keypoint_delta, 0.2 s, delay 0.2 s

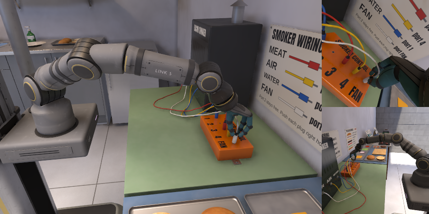R 219 368 528, 0 100 1, 99 0 10, 8, tips 13 29 105, 20 48 106, 5 50 105. Base. Camera 456, -1 46 89, 100 3 0

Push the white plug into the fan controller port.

R500499500508501502492501500t500505499i500494500m500496499
